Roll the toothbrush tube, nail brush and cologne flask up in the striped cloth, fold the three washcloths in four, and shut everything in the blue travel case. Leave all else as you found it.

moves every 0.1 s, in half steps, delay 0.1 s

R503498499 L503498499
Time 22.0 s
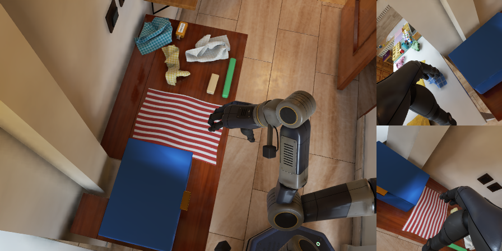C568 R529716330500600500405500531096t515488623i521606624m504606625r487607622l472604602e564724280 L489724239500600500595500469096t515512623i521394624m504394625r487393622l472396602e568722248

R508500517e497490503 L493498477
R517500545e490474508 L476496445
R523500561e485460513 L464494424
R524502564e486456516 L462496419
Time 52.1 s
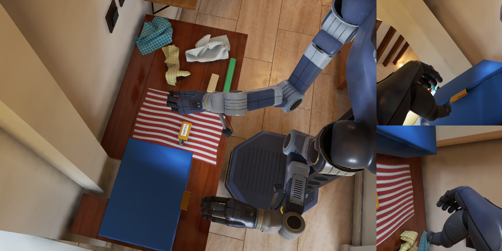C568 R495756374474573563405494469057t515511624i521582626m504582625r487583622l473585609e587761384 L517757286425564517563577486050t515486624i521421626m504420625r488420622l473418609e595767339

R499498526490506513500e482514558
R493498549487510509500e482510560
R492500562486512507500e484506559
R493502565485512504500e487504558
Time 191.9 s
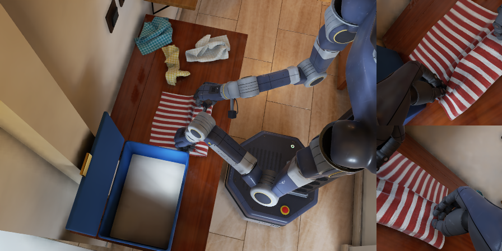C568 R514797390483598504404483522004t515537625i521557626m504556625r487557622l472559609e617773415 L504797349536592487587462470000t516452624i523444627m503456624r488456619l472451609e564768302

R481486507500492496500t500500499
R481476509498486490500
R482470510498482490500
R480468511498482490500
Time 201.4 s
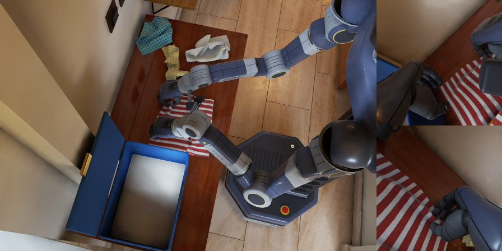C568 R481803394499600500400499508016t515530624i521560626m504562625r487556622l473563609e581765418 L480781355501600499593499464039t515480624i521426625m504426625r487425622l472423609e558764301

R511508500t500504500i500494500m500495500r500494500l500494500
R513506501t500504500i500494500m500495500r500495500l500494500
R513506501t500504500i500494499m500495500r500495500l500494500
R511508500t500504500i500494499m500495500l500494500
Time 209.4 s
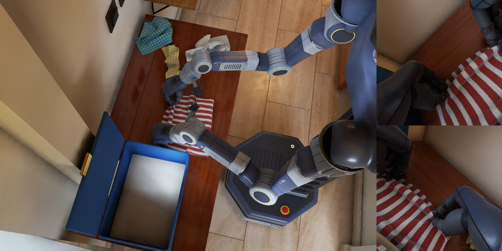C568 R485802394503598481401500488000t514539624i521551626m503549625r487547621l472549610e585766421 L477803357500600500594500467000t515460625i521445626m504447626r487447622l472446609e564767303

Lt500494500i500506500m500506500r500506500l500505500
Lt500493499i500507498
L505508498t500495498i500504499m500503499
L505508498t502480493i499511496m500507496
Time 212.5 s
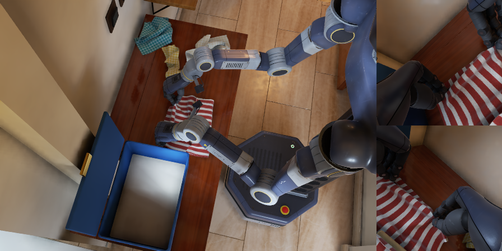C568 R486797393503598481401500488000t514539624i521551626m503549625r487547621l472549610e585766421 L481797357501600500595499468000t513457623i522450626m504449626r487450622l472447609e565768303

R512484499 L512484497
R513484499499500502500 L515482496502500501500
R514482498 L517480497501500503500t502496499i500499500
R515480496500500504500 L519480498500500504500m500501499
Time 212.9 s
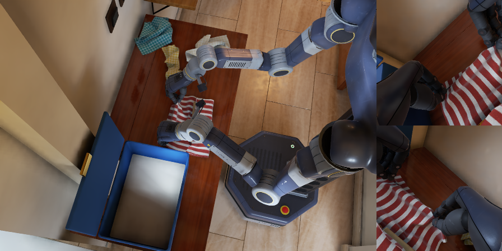C568 R489794393502598481401500488000t514539624i521551626m503549625r487547621l472549610e586767421 L483794356500600500595500468000t513459623i521452625m504449626r487450622l472447609e567768303

R515480496 L519480498i501498500
R517480497500502504500 L518480495501500503500t502496499
R519482498500502504500 L520480494502500505500
R521484497499502506500 L527482495503500508500
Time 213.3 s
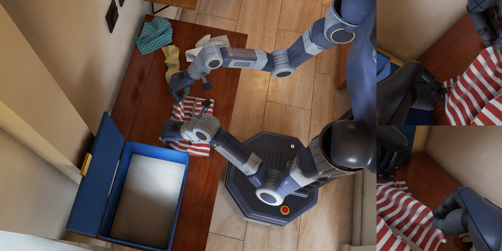C568 R492789392499598481401497489000t514539624i521551626m503549625r487547621l472549610e589768420 L487789355498600501595502468000t513458624i522452625m504449626r487450622l472447609e570769303

R524484496499502506500 L528482495503500508500
R527484495499500506500 L527482495502500505500
R527486495499500508500 L527484495501500507500i501497500
R527490495499502508500 L529488494503500508500t501497498
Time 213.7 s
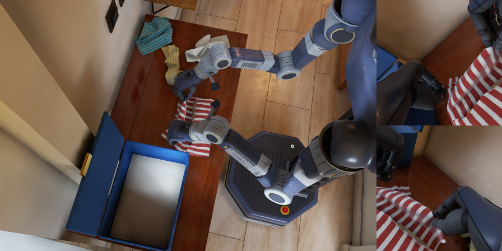C568 R496786391494598480401492490000t514539624i521551626m503549625r487547621l472549610e595770419 L492785354493600503595508468000t513458624i522452625m504449626r487450622l472447609e578771304

R529492494498502510500 L532490493503500508500
R531492494500502511500 L532492493502500510500
R531494494500502511500 L534494493504500511500t501497499
R532496493498502510500 L534494493504500511500
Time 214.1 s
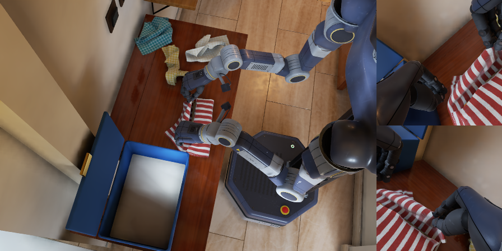C568 R502784390486597479402484491000t514539624i521550626m503549625r487547621l472549610e604772417 L498783353486599505594515469000t513458623i522452625m504449625r487450622l472447609e589773306

R530500492498502510500 L530500492502500510500
R529506494500502511500 L529506494502500510500
R529510494500502511500 L529508494504500511500
R528508495500502511500 L528508495504500511500
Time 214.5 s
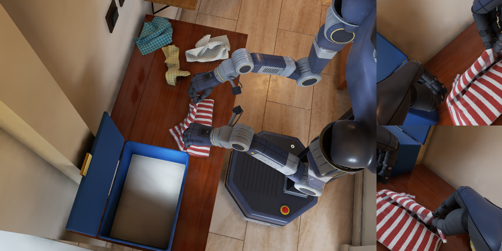C568 R508784388478595479403477493000t514539624i521550626m503549625r487547621l472549610e615773414 L505783351478597508592523469000t513458623i522452625m504449625r487450622l472447609e605772311

R527510495500502511500 L528510495504500511500
R525512494498502510500 L527512495504500511500e564474523
R525514494498502510500 L524514496502500510500e557474519
R524516496500502511500 L522516495502500510500e550474512
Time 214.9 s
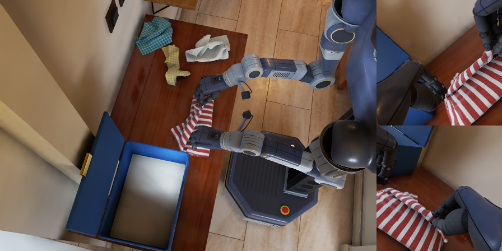C568 R514786387470593478405469495000t514539624i521550626m503549625r487547621l472549610e626772411 L510785350470595511590532470000t513458623i522452625m504449625r487450622l472447609e620767316

R522516495500502511500 L521518497504502511500
R522516495500502511500 L522518495504500511500
R520516496498502510500 L520518496502500510500
R515518496498500510500 L515518496502500510500
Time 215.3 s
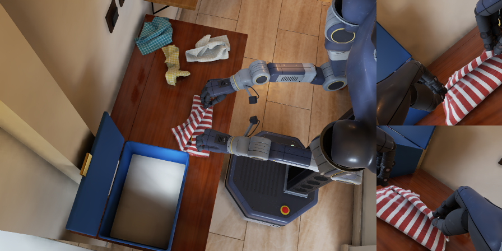C568 R518790386463590478408461497000t514539624i521550626m503549625r487547621l472549610e637769408 L514789349463592513587539471000t513458623i522452625m504449625r487450622l472447609e631761317

R512518497499500508500 L512520497503500508500
R514518498499502508500 L512520497503500508500
R512514499500502509500 L512518499503500508500
R510512498501502507500 L510514498503500508500
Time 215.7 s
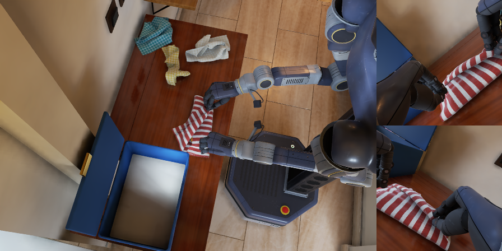C568 R521794385456587477411455498000t514539624i521550626m503549625r487547621l472549610e643767407 L517794348457589515584546471000t513458623i522452625m504449625r487450622l472447609e636758313

R509510500499502506500 L508512497502500505500
R507506499498502505500 L505508498502500505500
R505506498498500505500 L504508500502500505500
R504506500500500504500 L503508499500498504500
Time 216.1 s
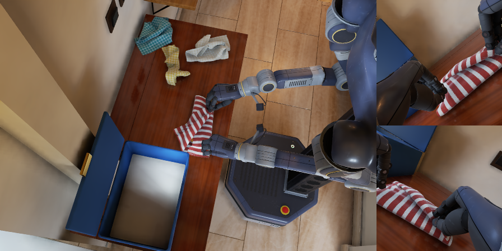C568 R522796385452585477413450500000t514539624i521550626m503549625r487547621l472549610e646765407 L518796348452586517582551472000t513458623i522452625m504449625r487450622l472447609e637757309

hold
hold
R501500498
L503500499502500501500
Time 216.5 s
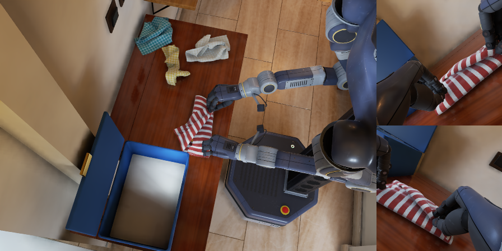C568 R523796385450584478414449500000t514539624i521550626m503549625r487547621l472549610e647765408 L519797348451585516581552473000t513458623i522452625m504449625r487450622l472447609e638756309

hold
hold
L500498500i501497501
L499496502499502497500t501498499i502496501r500499500l500499500
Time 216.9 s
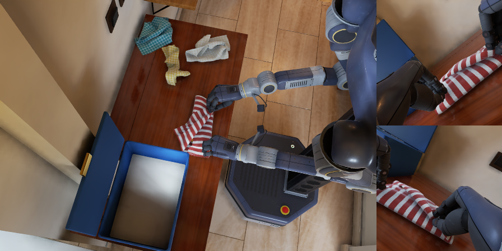C568 R523797385450584478414449500000t514539624i521550626m503549625r487547621l472549610e647765408 L519797348450585517581553473000t513458623i522452625m504449625r487450622l472447609e638756309

L493490501497502492500t500507501i502488503m500493501r500491501l499492501
L488482501494502484500t500521502i501476503m500483502r500483501l499480502
L487478501493502481500t500529501i500471501m500472501r500473500l501478501
L487478501495502482500t501523500i501476499m500479500r501480499l501482499
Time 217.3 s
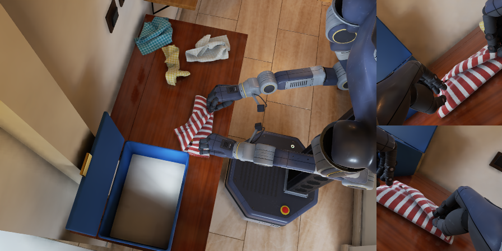C568 R523797385450584478414449500000t514539624i521550626m503549625r487547621l472549610e647765408 L517795348458589515584545471017t513470624i524438628m504438627r487437623l471434611e636758312

L487480501495502482500t501512499i499486498m500487498l502492499
L487480501493502481500i498494498r500496499l500493499
L485478500493502481500t501500500i498499499
L484480501495502482500
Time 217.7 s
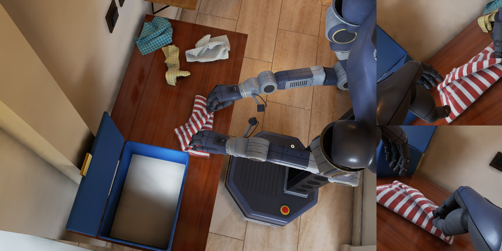C568 R523797385450584478414449500000t514539624i521550626m503549625r487547621l472549610e647765408 L514790348471595511589531467052t514487624i522419626m504421625r488421621l472420610e628763315

L483486503494504484500
L481492502494502484500
L481494502494502484500t501499500i499501499
L481494502494502484500
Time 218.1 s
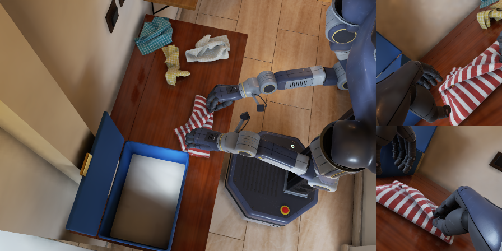C568 R523797385450584478414449500000t514539624i521550626m503549625r487547621l472549610e647765408 L510788349484598507592518465052t515487624i522420626m504420625r487421621l472418609e613769313

L480494504494502484500
L480492504494502484500
L482492505494502484500
L481494502494502484500
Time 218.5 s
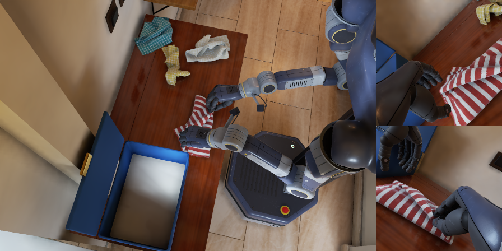C568 R523797385450584478414449500000t514539624i521550626m503549625r487547621l472549610e647765408 L506787349496600502593504463051t515486624i521421625m504420625r487421621l472418609e596773308

L481494502494502484500
L480492504494502484500
L480494504494502484500e428486480
L484494501495500487500
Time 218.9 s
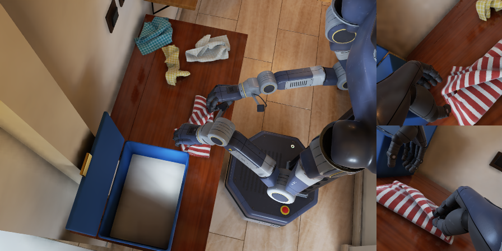C568 R523797385450584478414449500000t514539624i521550626m503549625r487547621l472549610e647765408 L502786350509600497592491461051t515486624i521421625m504420625r487421621l472418609e579772304

L491494500497500492500
hold
hold
hold
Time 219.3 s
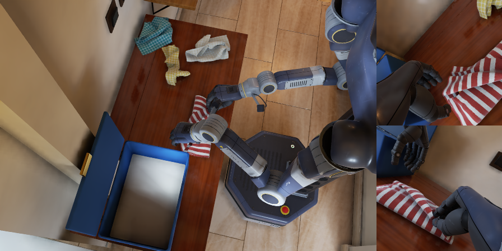C568 R523797385450584478414449500000t514539624i521550626m503549625r487547621l472549610e647765408 L500785350514599495591485462051t515486624i521421625m504420625r487421621l472418609e570769302

hold
L501500498
hold
hold
L500500500m500501500r500501500
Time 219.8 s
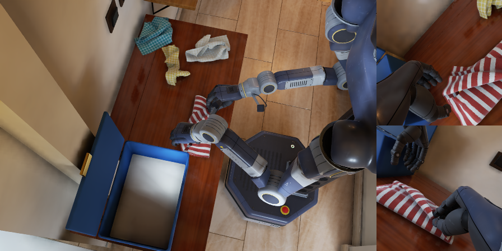C568 R523797385450584478414449500000t514539624i521550626m503549625r487547621l472549610e647765408 L500785350514599495591485461051t515486624i521421625m504420625r487421621l472418609e571769302

L496504509501510503500t500495500i500505500m500505500r500505500l500504500
L491510520504518506500
L487514523504522506500i500505500m500505500r500505500l500504500
L487514525504522506500t500496500i500504500m500504500r500504500l501504500
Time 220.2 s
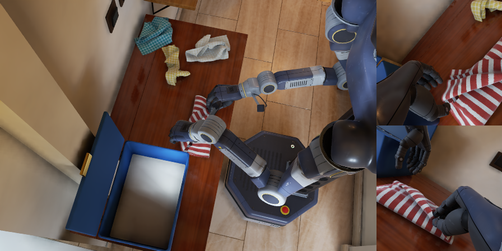C568 R523797385450584478414449500000t514539624i521550626m503549625r487547621l472549610e647765408 L499787353511599495588488453042t515482624i521425625m504425625r487425621l472421609e571769302

L487512525506522507500l501504500
L489512524506522507500t500497500m500502500
L487512523504522506500t500494500i500503500m500502500l500502500
L487512523504522506500t500499500i500501500m500501500
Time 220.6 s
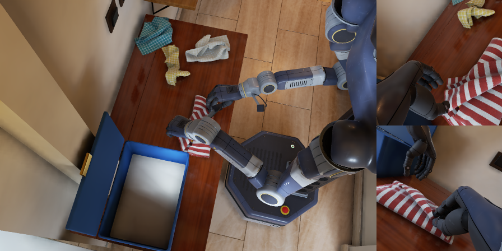C568 R523797385450584478414449500000t514539624i521550626m503549625r487547621l472549610e647765408 L495790358506600497578494438036t515479624i521428625m504428625r487428621l473426609e569769302

L487514523506522507500t500494499i500503499m500502499
L488514521506520507500t499501500i500499500m500499500
L494506513503512503500
L500500504i500498501
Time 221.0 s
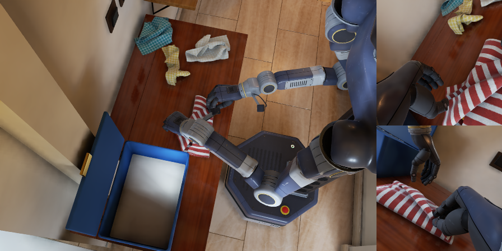C568 R523797385450584478414449500000t514539624i521550626m503549625r487547621l472549610e647765408 L492793363501600500568499427031t515475624i521430625m504429625r487428621l473426609e567768302

hold
hold
L502500501497492497500
L501502503495482491500
L501502503494478489500
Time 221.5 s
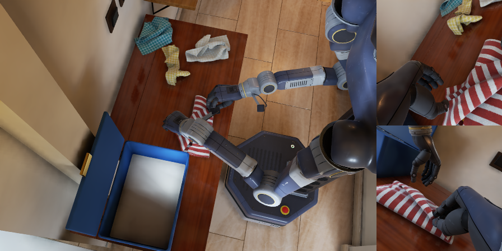C568 R523797385450584478414449500000t514539624i521550626m503549625r487547621l472549610e647765408 L492793364502600499569498428034t515477624i521429625m504428625r487428621l473426609e566768302

L502502501494478489500
L502502501494480489500
L501502503494480489500
L503504503494478489500
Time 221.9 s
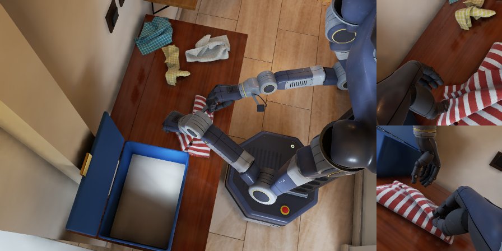C568 R523797385450584478414449500000t514539624i521550626m503549625r487547621l472549610e647765408 L492794364512599496579488440034t515477624i521429625m504428625r487428621l473426609e562767304

L504504502494478489500
L502502501494480489500
L501502503494480489500
L502502501494480489500
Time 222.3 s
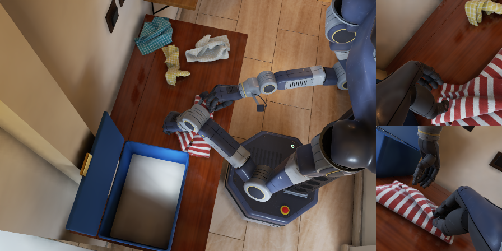C568 R523797385450584478414449500000t514539624i521550626m503549625r487547621l472549610e647765408 L493795364522597494587478455034t515477624i521429625m504428625r487428621l473426609e558765306

L502502501494480489500
L501502503493478490500
L502504501493478490500
L502504501494480489500
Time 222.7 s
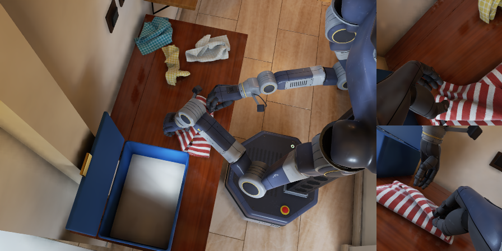C568 R523797385450584478414449500000t514539624i521550626m503549625r487547621l472549610e647765408 L493796365531595494590469471034t515477624i521429625m504428625r487428621l473426609e554763308

L502502501494480489500
L502502501494480489500
L502504501496480489500
L502508501498488495500
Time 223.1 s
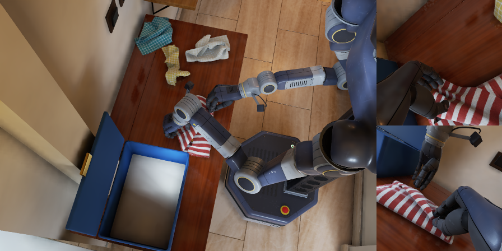C568 R523797385450584478414449500000t514539624i521550626m503549625r487547621l472549610e647765408 L493796365540591495591460487034t515477624i521429625m504428625r487428621l473426609e551761311

L503512499
L503514499
L503514499
L502508501
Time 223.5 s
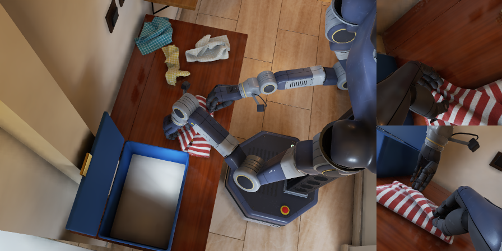C568 R523797385450584478414449500000t514539624i521550626m503549625r487547621l472549610e647765408 L494799365543590497590457492034t515477624i521429625m504428625r487428621l473426609e550761312

L500502500500500500500
hold
hold
hold
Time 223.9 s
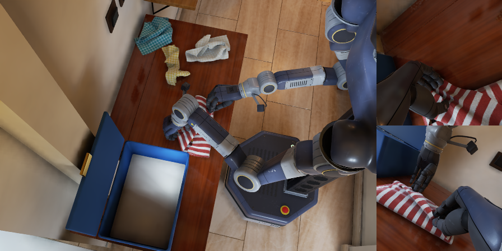C568 R523797385450584478414449500000t514539624i521550626m503549625r487547621l472549610e647765408 L493800365543590497590457492034t515477624i521429625m504428625r487428621l473426609e551761312

L503500499
L503504499
L502506501
L502506501
L503506499
